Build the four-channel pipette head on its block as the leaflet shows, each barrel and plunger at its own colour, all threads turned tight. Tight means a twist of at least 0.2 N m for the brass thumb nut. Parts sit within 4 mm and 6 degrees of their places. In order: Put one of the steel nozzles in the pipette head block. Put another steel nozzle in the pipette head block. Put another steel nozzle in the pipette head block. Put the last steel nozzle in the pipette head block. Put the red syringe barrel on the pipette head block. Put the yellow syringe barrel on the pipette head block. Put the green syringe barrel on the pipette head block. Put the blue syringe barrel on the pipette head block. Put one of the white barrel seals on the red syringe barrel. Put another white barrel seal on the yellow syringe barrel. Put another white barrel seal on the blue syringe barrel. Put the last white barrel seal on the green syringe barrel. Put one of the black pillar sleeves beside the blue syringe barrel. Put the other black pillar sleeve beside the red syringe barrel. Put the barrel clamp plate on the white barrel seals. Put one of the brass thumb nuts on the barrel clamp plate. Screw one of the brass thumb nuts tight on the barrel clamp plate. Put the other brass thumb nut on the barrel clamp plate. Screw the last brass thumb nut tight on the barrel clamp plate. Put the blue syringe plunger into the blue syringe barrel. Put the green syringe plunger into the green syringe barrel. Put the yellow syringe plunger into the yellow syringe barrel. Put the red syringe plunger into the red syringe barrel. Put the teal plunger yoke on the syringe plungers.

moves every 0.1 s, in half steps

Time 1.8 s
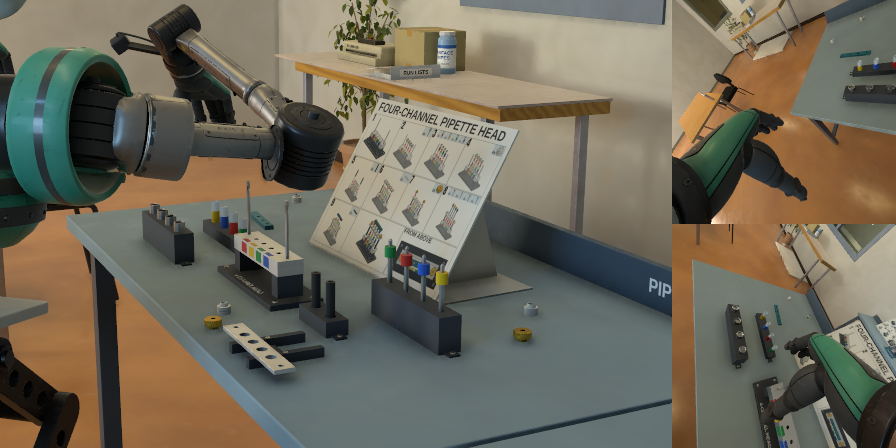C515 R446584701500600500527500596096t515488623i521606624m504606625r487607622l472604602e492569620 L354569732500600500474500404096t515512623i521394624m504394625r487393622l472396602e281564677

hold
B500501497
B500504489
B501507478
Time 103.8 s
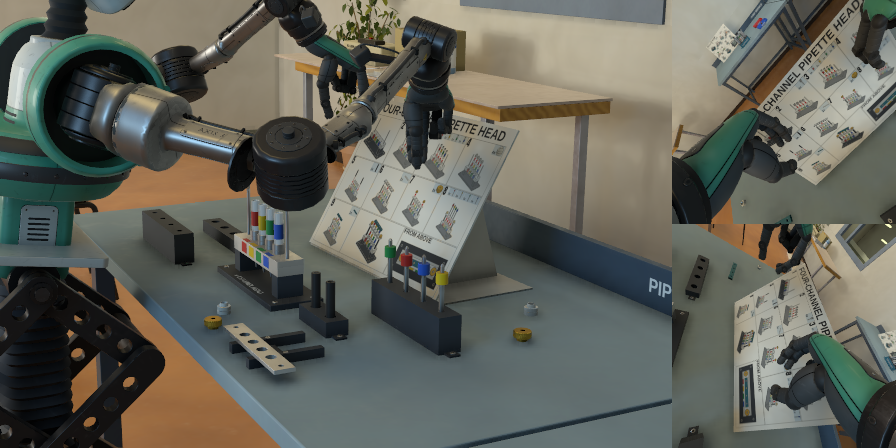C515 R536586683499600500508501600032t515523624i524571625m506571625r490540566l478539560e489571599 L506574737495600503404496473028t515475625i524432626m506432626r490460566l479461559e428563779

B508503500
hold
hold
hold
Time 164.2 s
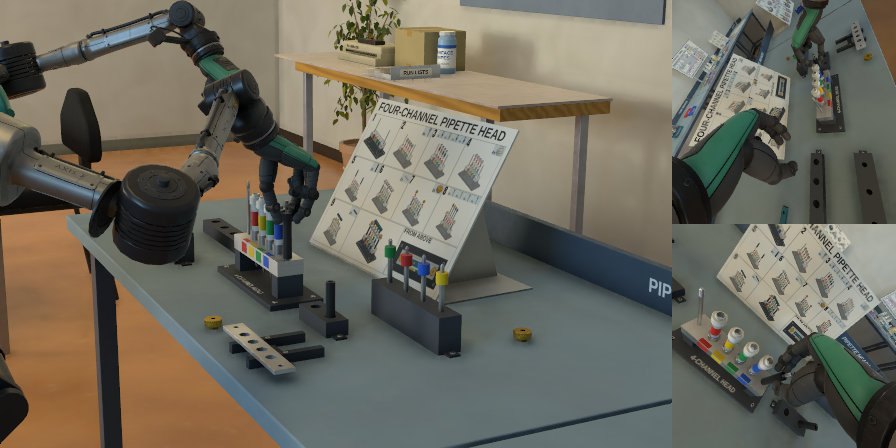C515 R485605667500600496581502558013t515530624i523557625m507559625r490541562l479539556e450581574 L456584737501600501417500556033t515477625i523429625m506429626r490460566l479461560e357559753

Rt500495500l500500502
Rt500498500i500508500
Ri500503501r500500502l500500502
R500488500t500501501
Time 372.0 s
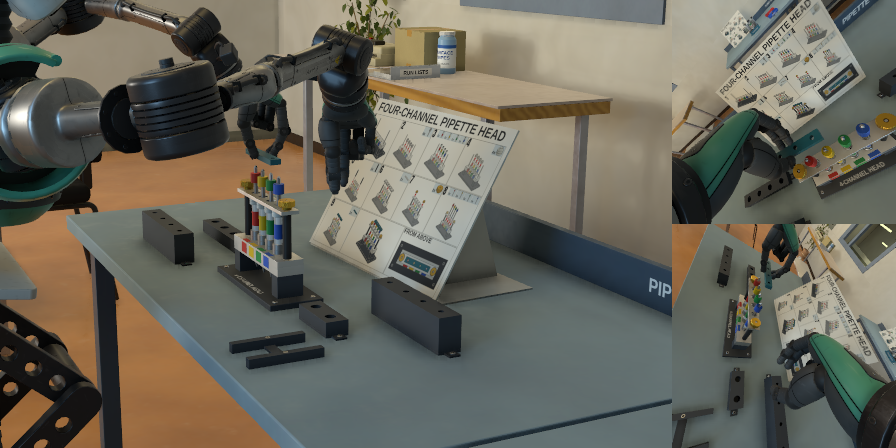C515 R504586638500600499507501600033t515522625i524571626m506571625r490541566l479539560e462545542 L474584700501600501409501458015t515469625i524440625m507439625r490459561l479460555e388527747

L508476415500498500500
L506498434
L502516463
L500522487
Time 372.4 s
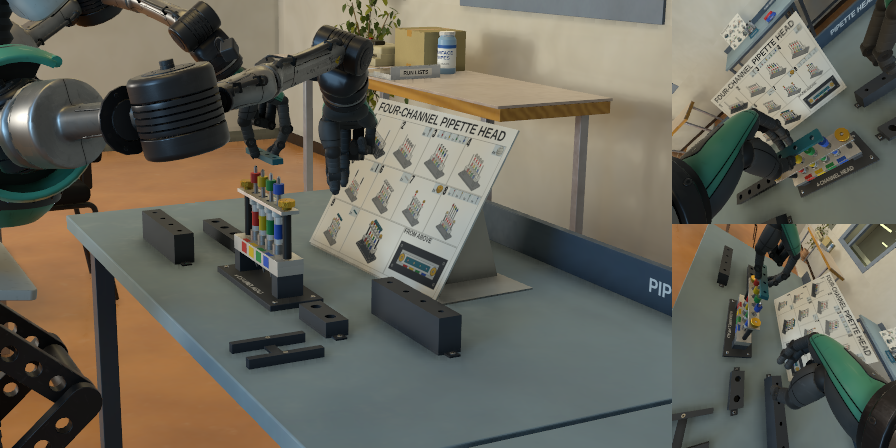C515 R504586638500600500507500600033t515522625i524571626m506571625r490541566l479539560e462545542 L475582686500600501410501457015t515469625i524440625m507439625r490459561l479460555e397523740

L498518499
L499506502
hold
L500498500500498500500
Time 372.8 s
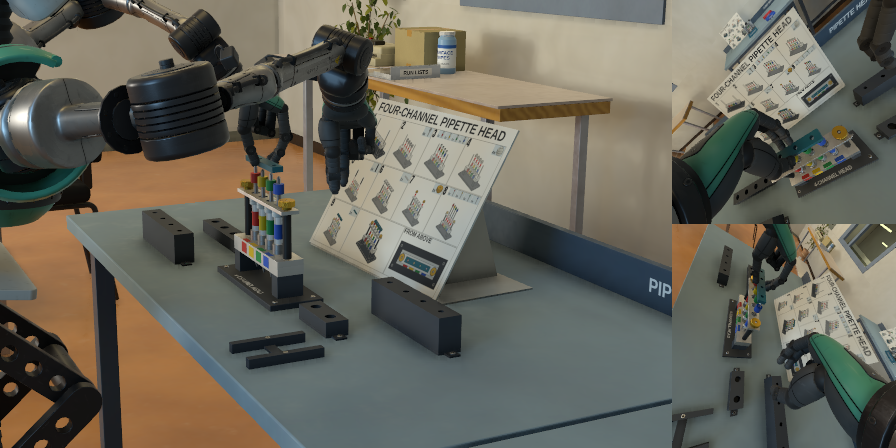C515 R504586638500600500507500600033t515522625i524571626m506571625r490541566l479539560e462545542 L475584686500600500410501457015t515469625i524440625m507439625r490459561l479460555e398524740

hold
hold
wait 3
L503500499501500503500
L505502498501498503500
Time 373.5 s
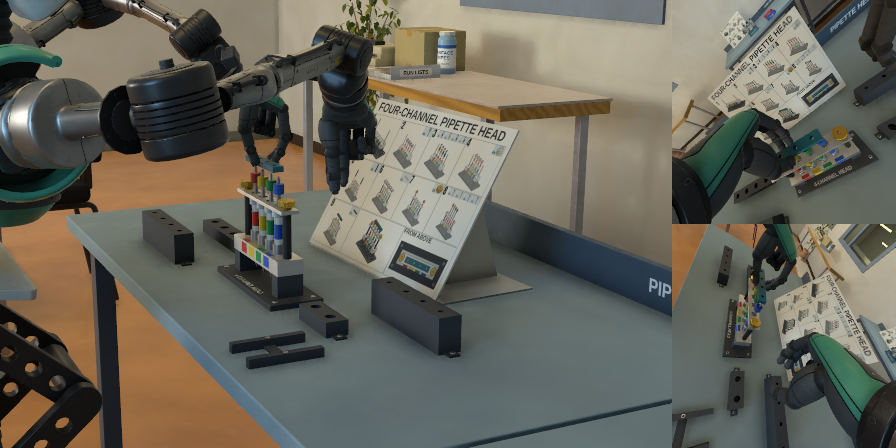C515 R504586638500600500507500600033t515522625i524571626m506571625r490541566l479539560e462545542 L475584686500600501410500456015t515469625i524440625m507439625r490459561l479460555e398524739

L506506496501496503500
L504510497
L501512498
L500512500499500502500
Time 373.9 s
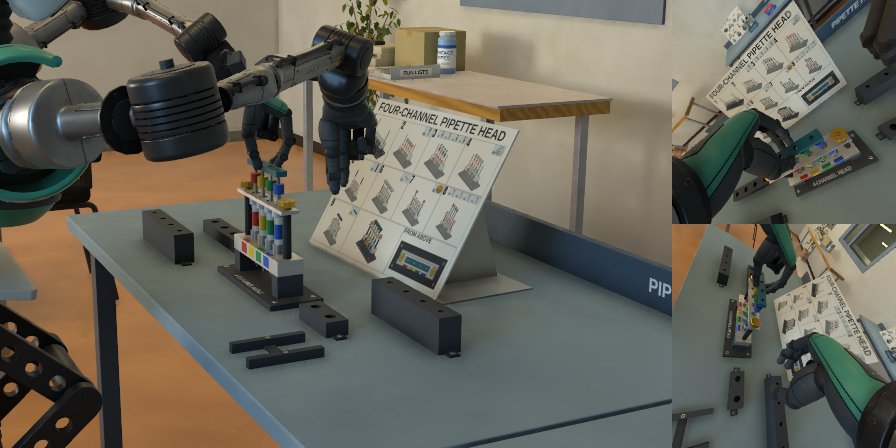C515 R504586638500600500507500600033t515522625i524571626m506571625r490541566l479539560e462545542 L476586685498600501411499454015t515469625i524440625m507439625r490459561l479460555e400525738

hold
hold
hold
hold
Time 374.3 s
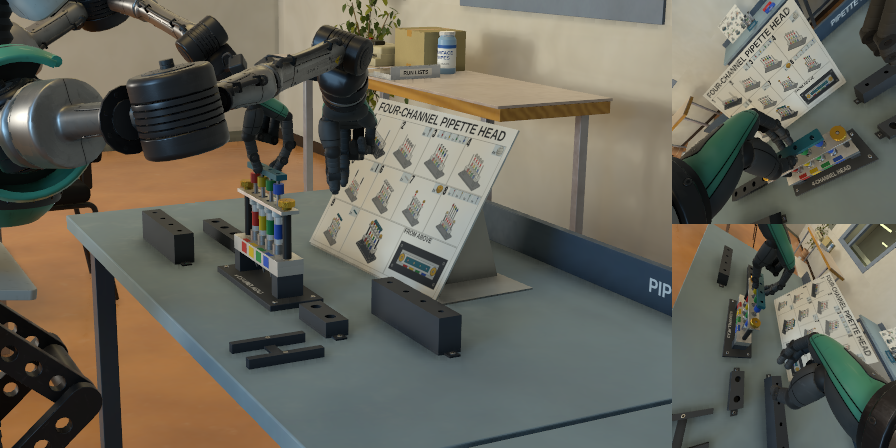C515 R504586638500600500507500600033t515522625i524571626m506571625r490541566l479539560e462545542 L476587685498600501411498455015t515469625i524440625m507439625r490459561l479460555e400525738

L498506499
L498512499
L500510500
hold
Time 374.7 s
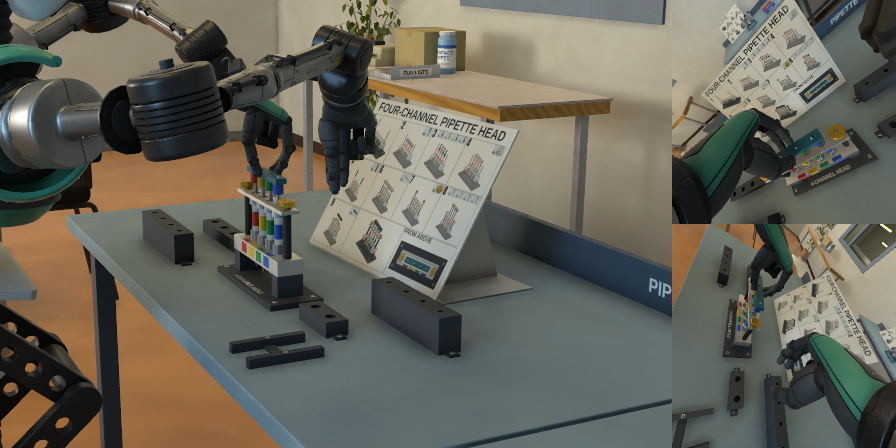C515 R504586638500600500507500600033t515522625i524571626m506571625r490541566l479539560e462545542 L476589685498600501411498455015t515469625i524440625m507439625r490459561l479460555e401526738

hold
hold
Lt501497499i499501500m500502500
Lt500499500i500501500m500501500
Lt500501500i500499500m500499500
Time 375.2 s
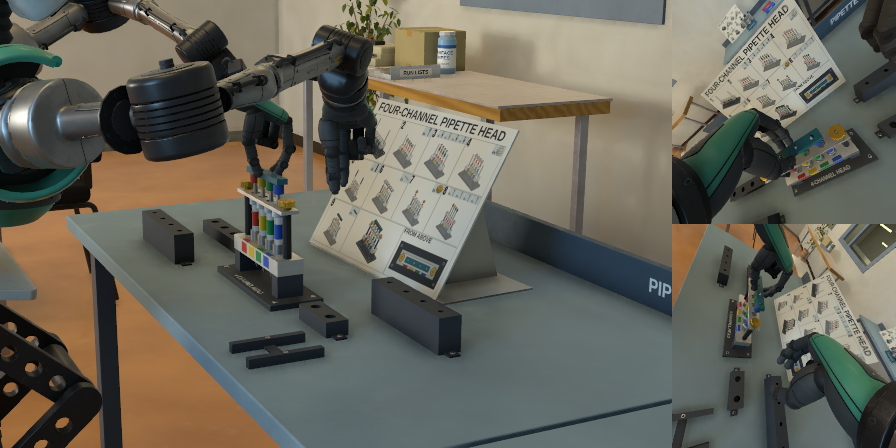C515 R504586638500600500507500600033t515522625i524571626m506571625r490541566l479539560e462545542 L476589685498600501411498455015t515470625i524439626m507439626r490459561l479460555e401526738

Lt500502500i500498500m500498500
Lt500502500i500497500m500497500
Lt500503500i500497500m500497500
Lt500507500i500492500m500492500r500500502l500500502
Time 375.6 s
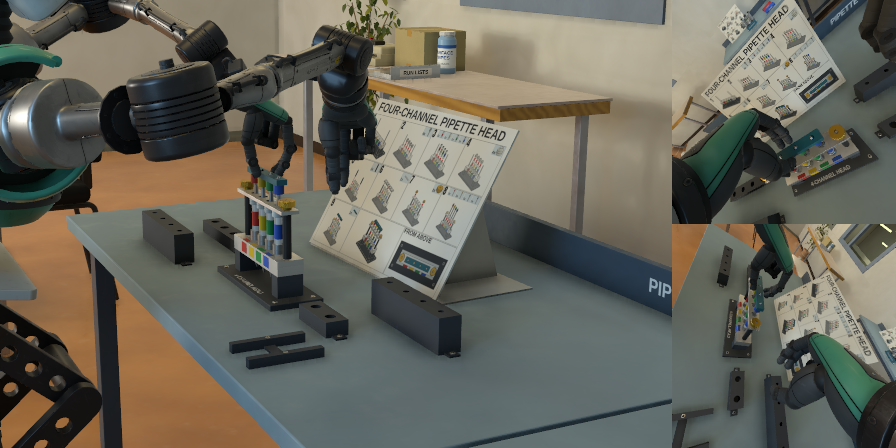C515 R504586638500600500507500600033t515522625i524571626m506571625r490541566l479539560e462545542 L476589685498600501411498455020t515472625i524437626m507436626r490459561l479460555e401526738

Lt500511500i500487500m500487500
Lt500512500i500487500m500487500r500500502
Lr500500502l500500502
Lr500500502
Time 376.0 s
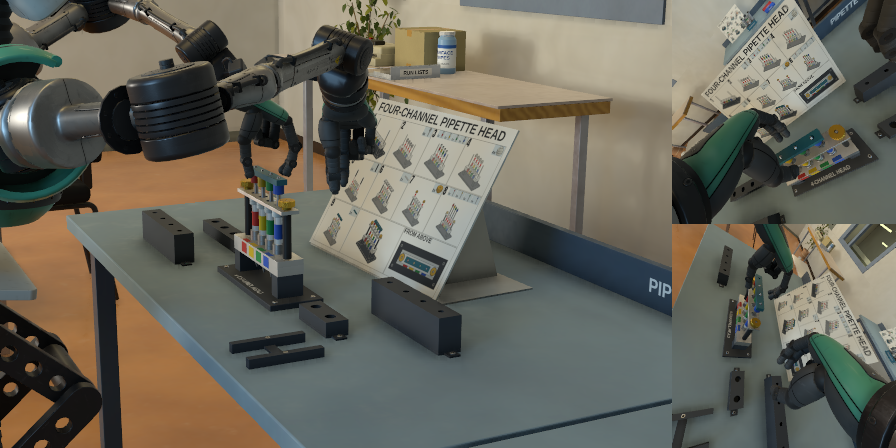C515 R504586638500600500507500600033t515522625i524571626m506571625r490541566l479539560e462545542 L476589685498600501411498454047t515484625i524422626m507422626r490459564l478460558e401526738

Lm499499500r500500502
Ll500501501
hold
L498488499e495488497
L498468499
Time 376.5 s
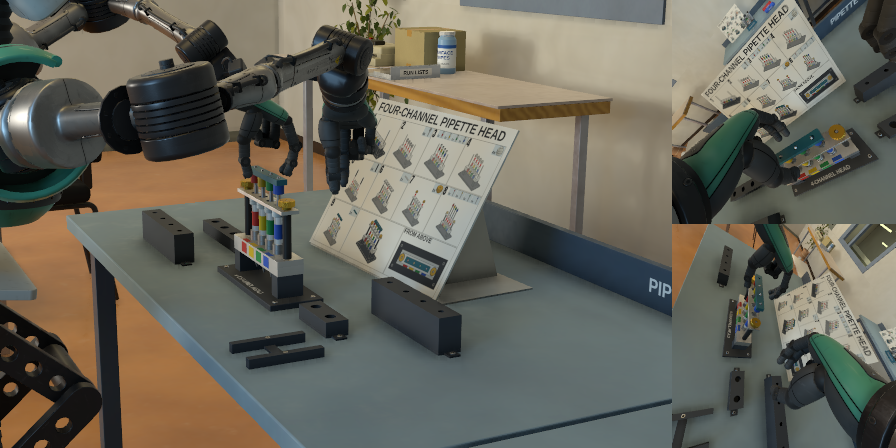C515 R504586638500600500507500600033t515522625i524571626m506571625r490541566l479539560e462545542 L476588685498600501411498455050t515486625i524421626m506421626r490459565l478461559e400525738

L496454509500506500500l501500500
L490454526500514500500
L483468543500524500500
L480488555498532499500
